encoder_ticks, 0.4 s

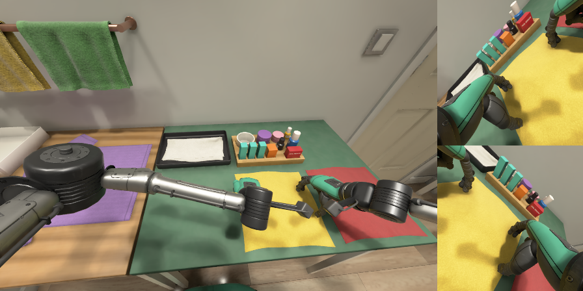R joints 81 101 -107 134 37 -34 51, 369 -328 795, 0 1 -100, 99 14 0, 74, tips 14 2 124, 24 91 126, 7 91 125, -10 40 66, -21 39 60. L joints 81 7 -103 108 32 -85 96, 375 -129 798, 0 0 -100, -98 21 0, 74, tips 15 -2 125, 24 -91 125, 7 -92 125, -10 -40 66, -22 -39 60. Torso joints 228. Base. Head -5 36. Camera 149 -8 1282, 71 -7 -70, -9 -100 1
2972,3200,830,3571,2464,1657,2625,74,14,2,124,24,91,126,7,91,125,-10,40,66,-21,39,60,2966,2126,881,3273,2408,1080,3145,74,15,-2,125,24,-91,125,7,-92,125,-10,-40,66,-22,-39,60,228,0,0,2048,1991,2458

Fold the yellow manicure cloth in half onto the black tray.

2969,3193,824,3563,2452,1663,2635,75,15,1,124,24,91,126,7,92,125,-10,40,66,-21,39,59,2957,2123,873,3262,2397,1090,3147,74,15,-2,125,24,-91,125,7,-91,125,-10,-40,66,-21,-40,59,227,0,0,2048,1991,2457
